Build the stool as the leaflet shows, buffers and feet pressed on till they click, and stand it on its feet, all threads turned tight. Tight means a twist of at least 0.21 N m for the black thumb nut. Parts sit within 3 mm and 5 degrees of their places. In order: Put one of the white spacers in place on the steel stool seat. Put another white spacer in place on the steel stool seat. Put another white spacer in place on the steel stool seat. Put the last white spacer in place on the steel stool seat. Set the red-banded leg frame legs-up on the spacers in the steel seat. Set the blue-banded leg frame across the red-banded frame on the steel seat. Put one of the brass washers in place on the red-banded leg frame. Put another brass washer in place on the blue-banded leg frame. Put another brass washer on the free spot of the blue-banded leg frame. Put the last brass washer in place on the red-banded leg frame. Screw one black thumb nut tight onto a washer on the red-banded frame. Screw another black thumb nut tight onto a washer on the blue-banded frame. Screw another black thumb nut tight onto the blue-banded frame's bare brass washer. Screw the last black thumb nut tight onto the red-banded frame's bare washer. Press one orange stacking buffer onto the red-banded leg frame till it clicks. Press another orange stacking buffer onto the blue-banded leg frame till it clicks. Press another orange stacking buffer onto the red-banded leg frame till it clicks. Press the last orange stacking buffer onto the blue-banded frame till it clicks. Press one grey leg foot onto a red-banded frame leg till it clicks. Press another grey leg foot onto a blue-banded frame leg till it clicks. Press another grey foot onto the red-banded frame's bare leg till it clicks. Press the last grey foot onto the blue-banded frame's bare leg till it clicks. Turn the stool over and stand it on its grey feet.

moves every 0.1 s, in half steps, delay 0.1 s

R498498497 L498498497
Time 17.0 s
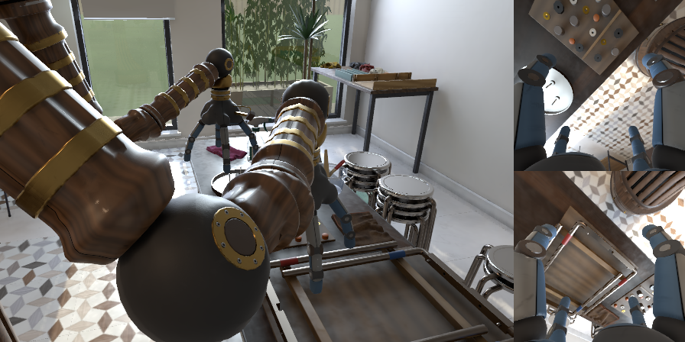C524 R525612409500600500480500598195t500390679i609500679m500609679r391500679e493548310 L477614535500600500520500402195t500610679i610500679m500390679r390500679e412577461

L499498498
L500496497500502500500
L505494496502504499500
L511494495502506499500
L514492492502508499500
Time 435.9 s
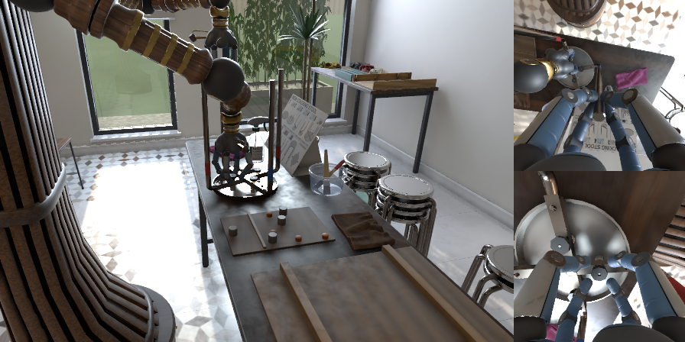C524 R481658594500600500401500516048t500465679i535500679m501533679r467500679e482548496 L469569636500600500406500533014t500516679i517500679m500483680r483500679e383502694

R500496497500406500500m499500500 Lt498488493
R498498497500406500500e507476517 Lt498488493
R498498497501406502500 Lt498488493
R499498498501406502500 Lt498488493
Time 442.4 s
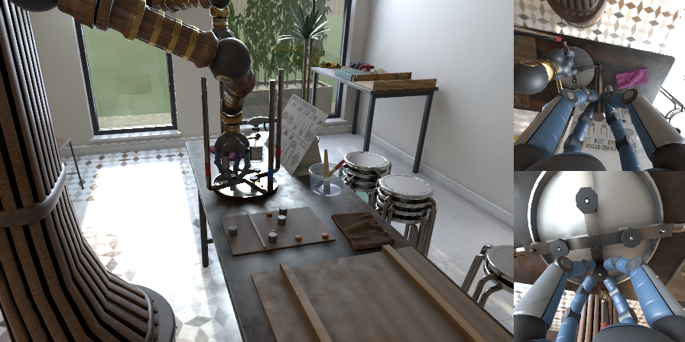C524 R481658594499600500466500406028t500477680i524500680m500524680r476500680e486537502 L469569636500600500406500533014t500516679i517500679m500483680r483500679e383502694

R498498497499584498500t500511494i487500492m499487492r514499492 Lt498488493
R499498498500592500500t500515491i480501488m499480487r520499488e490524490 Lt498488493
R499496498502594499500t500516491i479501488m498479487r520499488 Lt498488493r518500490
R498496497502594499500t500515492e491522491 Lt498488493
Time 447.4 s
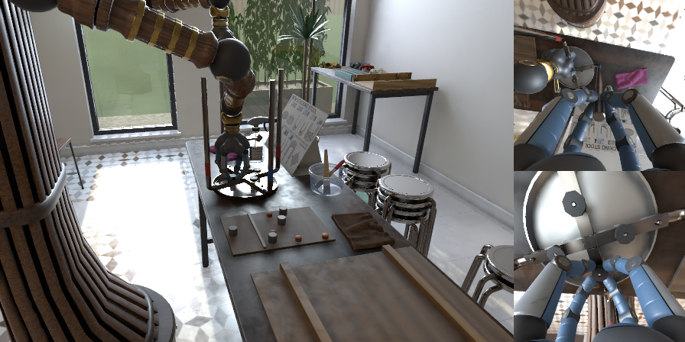C524 R481658593499600500449500414026t500478677i522499678m501523678r477501677e486538501 L469569636500600500406500533014t500516679i517500679m500482680r483500679e383502694

R499496498500594500500t500511494 Lt498488493
R499496498500594500500i481503489m497481489e491522494 Lt498488493i487499493
R497496500499594498500r518498490 Lt498488493
R497496500499594498500 Lt498488493
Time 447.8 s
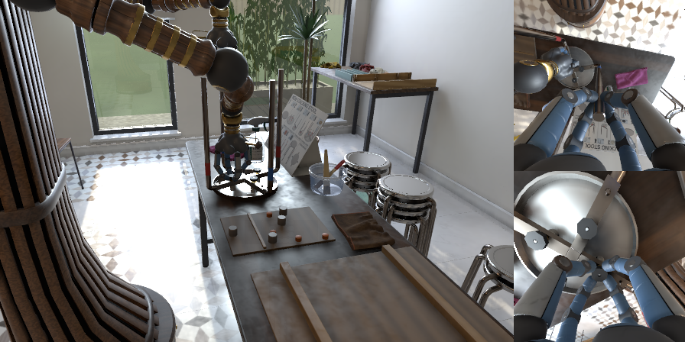C524 R481658593499600501405499470024t500478677i522498678m502522677r478501677e484542499 L469569636500600500406500533014t500516679i517500679m500482680r483500679e383502694

R499496498502594499500e490526493 Lt498488493
R499496498502594499500 Lt498488494
R499496498500594500500 Lt498488494
R499496498500594500500e483526497 Lt498488493r518500490
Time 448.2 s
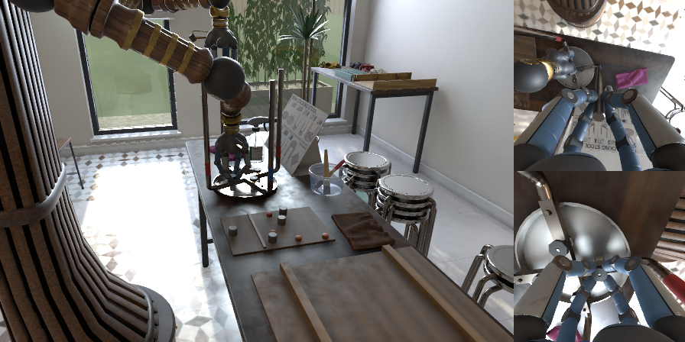C524 R481658593500600500409500541024t500478677i522499678m501522677r478501677e482548496 L469569636500600500406500533014t500516679i517500679m500482680r483500679e383502694

R499496498500594500500 Lt498488493
R499496498500594500500 Lt498488493
R499494498502586499500e486524498 Lt498488493i487500493m499518490
R499494498502550499500i480504489m497481490r518497490 Lt498488493
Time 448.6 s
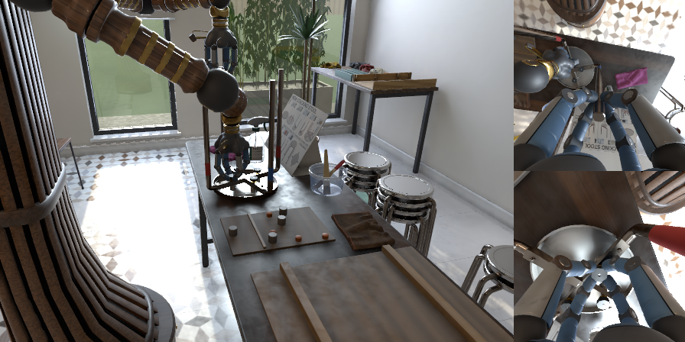C524 R481658593500600500460500591024t500478677i522498678m501522677r478501677e478555494 L469569636500600500406500533014t500516679i517500679m500482680r483500679e383502694

R499496498500516500500 Lt498488493
Lt498488493
Lt498488493
R499496498500498500500t500508496i486503492m498487493r513499493 Lt498488493
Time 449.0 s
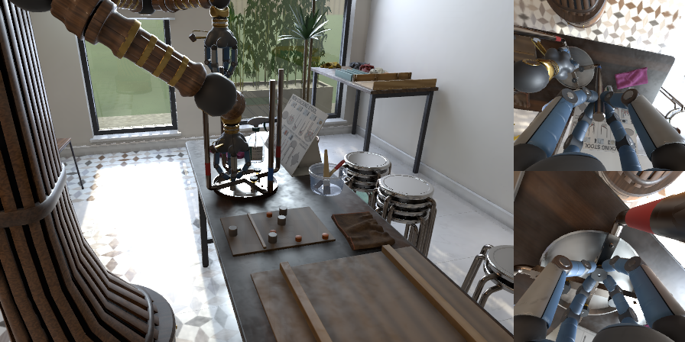C524 R481658593500600500482500598024t500478677i522499678m501522677r478500677e477557493 L469569636500600500406500533014t500516679i517500679m500482680r483500679e383502694

R499496498500494500500t500502499i496501498m499496498r504500498 Lt498488493
R499496498502490499500t500499500i501500500m500501500r499500500 Lt498488493
R499496498502480499500t500499500i501500500m500501500r499500500 Lt498488493
R499496498500466500500t500499500i501500500m500502500r499500500 Lt498488493
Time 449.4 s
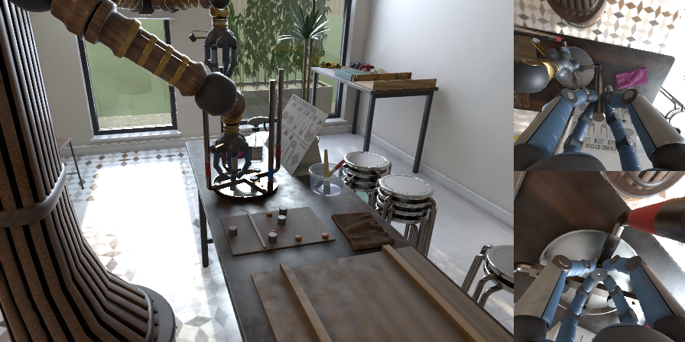C524 R481658594500600500478500597027t500476678i523499678m500523678r477500677e477556493 L469569636500600500406500533014t500516679i517500679m500482680r483500679e383502694

R498498497500440500500t500498499i502500499m500502499r498501499 Lt498488493
R498498497500416500500t500494500i507500500m500507500r493501500e515472514 Lt498488493
R499498498500406500500t500491500i510500500m500508501r491501501 Lt498488493
R500498497500406500500t500494501i507501501m500507501 Lt498488493
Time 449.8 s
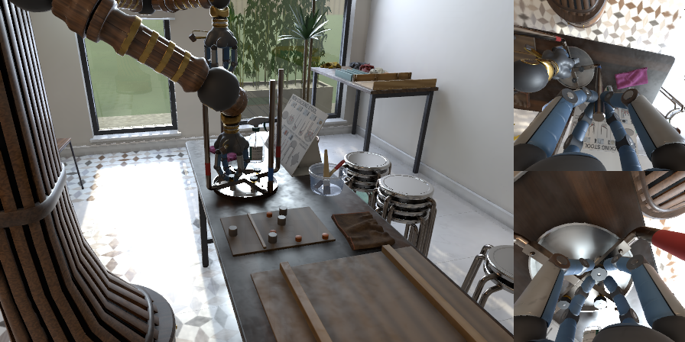C524 R481658594500600500437500578034t500473677i527499678m500526677r473500677e480552495 L469569636500600500406500533014t500516679i517500679m500482680r483500679e383502694

R498498497500406500500e513470518 Lt498488493
R498496497500406500500 Lt498488493
R499496498500406500500 Lt498488493
R499498498500406500500e509476516 Lt498488493
